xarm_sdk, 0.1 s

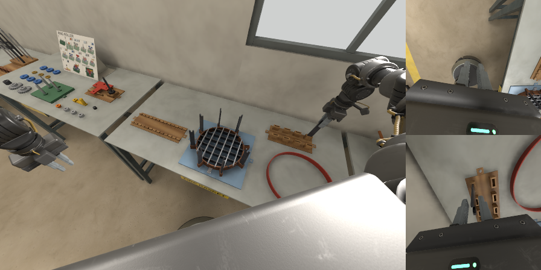R 435 -741 143, 0 1 -100, -77 63 0, 24. L 462 399 223, 0 0 -100, 59 -81 0, 18. Base. Head -15 53. Camera 122 -20 693, 58 -16 -80, -26 -97 0
right.set_servo_cartesian([435.3, -741.1, 143.2, 179.8, 0.2, -129.4])
right.set_gripper_position(184)
left.set_servo_cartesian([462.1, 399.2, 223.0, 180.0, 0.1, 36.1])
left.set_gripper_position(136)
base.move(0.0, 0.0, 0.0)
head.move(-15.0, 53.0)

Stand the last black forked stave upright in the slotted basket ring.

right.set_servo_cartesian([435.2, -741.0, 136.9, 179.9, 0.3, -129.4])
left.set_servo_cartesian([461.9, 399.7, 222.9, 179.9, 0.1, 36.1])
